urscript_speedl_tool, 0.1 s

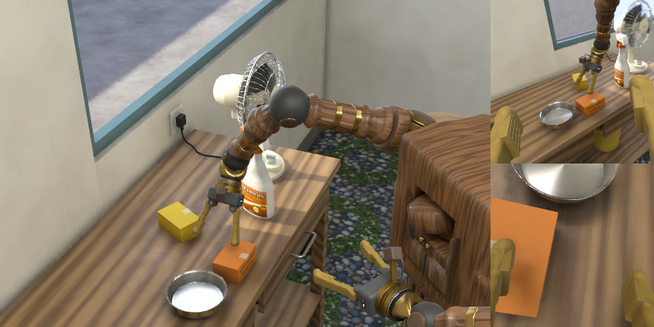R -106 1105 1410, -27 82 -51, -88 0 47, 100. L 161 840 980, -56 7 83, 82 -11 56, 100. Camera 1190, -1 53 85, 100 3 0

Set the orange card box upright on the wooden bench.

speedl(in_tool([0.016, -0.135, 0.043, 0.03, 0.00, -0.05]), a=5) # right
rq_move(0) # right
speedl(in_tool([0.000, 0.000, 0.000, 0.00, 0.00, 0.00]), a=5) # left
rq_move(0) # left
